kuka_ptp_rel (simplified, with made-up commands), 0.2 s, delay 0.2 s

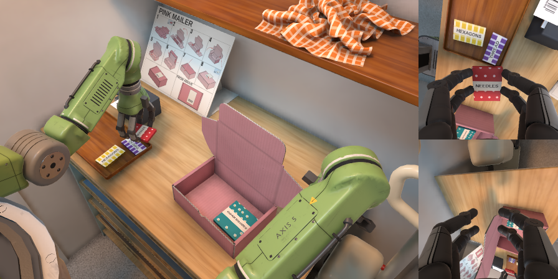R joints 12 -5 57 71 153 128 -49, 584 -226 991, 38 23 -90, -92 8 -37, 36, tips 18 -26 147, 18 26 146, -18 26 147, -18 -26 147. L joints 14 -3 56 59 120 147 -54, 512 305 918, 0 1 -100, 95 32 0, 49, tips 18 30 146, 18 -35 146, -18 -34 146, -18 31 146. Torso joints 742. Base. Camera 146 -325 1580, 51 48 -71, 68 -73 0

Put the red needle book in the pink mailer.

L: PTP_REL {A1 -6.35, A2 0.22, A3 -0.54, A4 0.55, A5 0.16, A6 -0.32, A7 0.97}
L: GRIP(33.8)
